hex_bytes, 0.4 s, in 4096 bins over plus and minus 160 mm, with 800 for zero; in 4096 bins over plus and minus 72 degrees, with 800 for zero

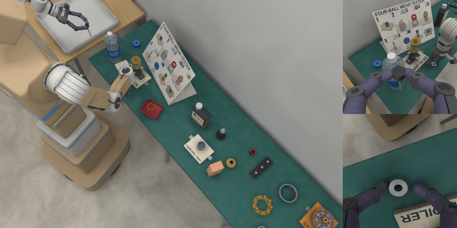R -209 1522 814, 0 100 0, -33 0 95, 38, tips 0 -26 146, 0 28 146. L -406 1210 1020, 82 57 -5, -6 0 -100, 13, tips 0 13 146, 0 -16 146. Base. Camera 2274, 3 92 40, 100 -3 0

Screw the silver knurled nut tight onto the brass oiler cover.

800800800800800800CDC8008468018007D17FE800800800800800800FFF800800800800800800800800800
